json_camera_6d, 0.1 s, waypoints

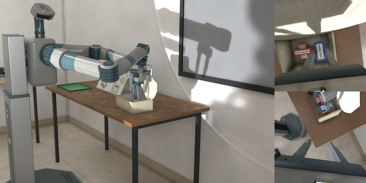R 7 -13 2215, -10 92 39, 99 10 1, 80. L 4 56 2465, 9 96 26, 49 18 -85, 44. Base. Camera 652, 0 -98 -21
{"right": {"position": [0.007, -0.013, 2.215], "rotation": [0.027, -0.388, 0.921, 0.995, 0.101, 0.013], "gripper": 0.080}, "left": {"position": [0.004, 0.056, 2.465], "rotation": [0.869, -0.200, 0.452, 0.487, 0.182, -0.855], "gripper": 0.044}, "base": [0.000, 0.000, 0.000]}

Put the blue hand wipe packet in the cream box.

{"right": {"position": [0.006, -0.014, 2.215], "rotation": [0.031, -0.384, 0.923, 0.995, 0.101, 0.008], "gripper": 0.080}, "left": {"position": [0.005, 0.094, 2.474], "rotation": [0.869, -0.206, 0.450, 0.485, 0.181, -0.855], "gripper": 0.028}, "base": [0.000, 0.000, 0.000]}
